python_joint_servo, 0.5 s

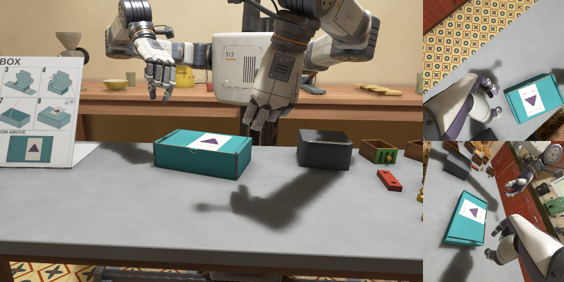R joints 98 29 -82 86 101 -66 -22, 590 -21 176, 13 -5 -99, 23 97 -1, 19, tips 15 23 124, 15 71 125, 6 43 74, -10 40 66, -21 39 59. L joints 100 32 -88 45 109 -100 38, 635 251 176, -60 -44 -66, -70 -11 71, 29, tips 15 -25 124, 24 -68 125, 6 -68 125, -10 -40 66, -22 -39 60. Torso joints 579. Base. Camera 1151 444 287, -83 -46 -31, -49 87 1
right.servo_j([1.704, 0.504, -1.430, 1.503, 1.764, -1.144, -0.377])
right.gripper.move(0.019)
right.move_thumb(0.015, 0.023, 0.124)
right.move_index(0.015, 0.071, 0.125)
right.move_middle(0.006, 0.043, 0.074)
right.move_ring(-0.010, 0.040, 0.066)
right.move_little(-0.021, 0.039, 0.059)
left.servo_j([1.749, 0.563, -1.545, 0.780, 1.897, -1.751, 0.666])
left.gripper.move(0.029)
left.move_thumb(0.015, -0.025, 0.124)
left.move_index(0.024, -0.068, 0.125)
left.move_middle(0.006, -0.068, 0.125)
left.move_ring(-0.010, -0.040, 0.066)
left.move_little(-0.022, -0.039, 0.060)
torso.move(0.579)
base.move(0.000, 0.000, 0.000)

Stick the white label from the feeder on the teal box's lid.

right.servo_j([1.708, 0.510, -1.426, 1.499, 1.774, -1.156, -0.387])
right.move_thumb(0.015, 0.024, 0.125)
right.move_middle(0.006, 0.044, 0.074)
left.servo_j([1.750, 0.561, -1.545, 0.778, 1.897, -1.753, 0.665])
left.move_thumb(0.015, -0.024, 0.124)
left.move_middle(0.007, -0.068, 0.125)
